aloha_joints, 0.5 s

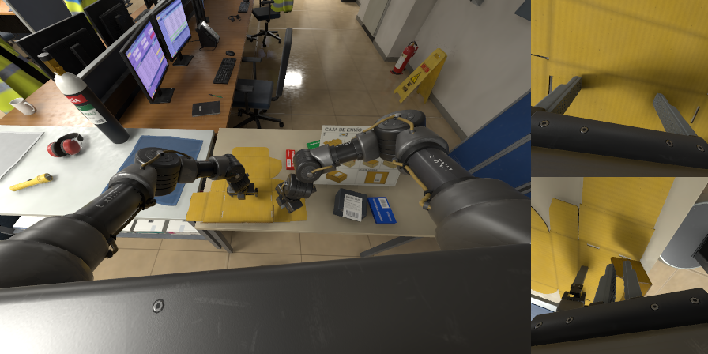R joints 73 19 -116 105 -52 -31 54, 426 -100 114, 16 15 -97, -89 -41 -21, 13. L joints 63 3 -115 61 -47 -22 -36, 533 68 16, 22 -2 -98, -7 -100 0, 110. Torso joints 931. Base. Head -4 57. Camera 116 -6 813, 54 -4 -84, -8 -100 0
[1.099, 0.050, -2.004, 1.062, -0.825, -0.383, -0.630, 1.00, 1.272, 0.334, -2.024, 1.836, -0.900, -0.549, 0.938, 0.11, 0.931, 0.000, 0.000, 0.000, -0.077, 1.000]

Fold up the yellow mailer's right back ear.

[1.080, 0.040, -2.011, 1.023, -0.808, -0.365, -0.646, 1.00, 1.389, 0.271, -2.152, 1.542, -0.869, -0.173, 0.262, 0.00, 0.929, 0.000, 0.000, 0.000, -0.077, 1.000]
